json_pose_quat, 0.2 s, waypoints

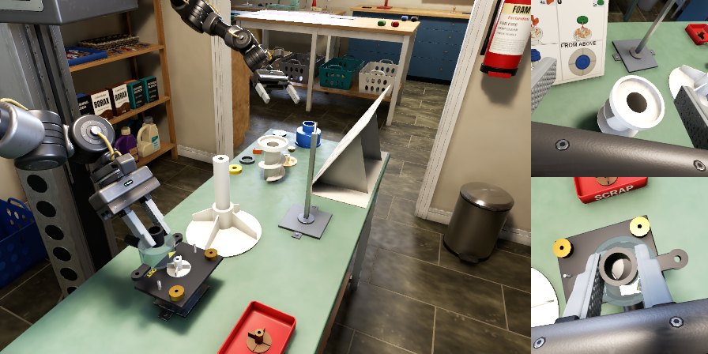R 385 -405 922, 59 -22 -78, -35 -94 1, 29. L 550 246 985, 53 -74 -41, -76 -63 17, 110. Base. Camera 649 -891 1356, -11 86 -51, 99 14 2
{"right": {"position": [0.385, -0.405, 0.922], "rotation": [0.062, 0.928, -0.167, 0.328], "gripper": 0.029}, "left": {"position": [0.550, 0.246, 0.985], "rotation": [0.292, 0.780, -0.315, 0.456], "gripper": 0.110}, "base": [0.000, 0.000, 0.000]}

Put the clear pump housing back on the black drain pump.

{"right": {"position": [0.408, -0.388, 0.911], "rotation": [0.060, 0.928, -0.167, 0.327], "gripper": 0.025}, "left": {"position": [0.549, 0.246, 0.985]}}
